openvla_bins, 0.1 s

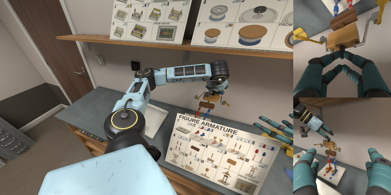R 514 94 389, -10 -55 83, 100 -6 8, 112, tips 19 -66 131, 19 66 131, -19 66 131, -19 -66 131. L 410 -50 576, 54 26 80, -64 -50 59, 1, tips 18 8 130, 19 -9 130, -19 -5 130, -19 6 130. Base. Head 72 38. Camera 653, 0 -79 -62

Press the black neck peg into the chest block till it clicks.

128 128 129 128 128 128 255 128 128 128 128 128 128 128 128 128 128 128 128 128 126 126 128 128 128 0 128 132 130 128 122 131 128 122 131 128 134 131 128 128 128 128 128
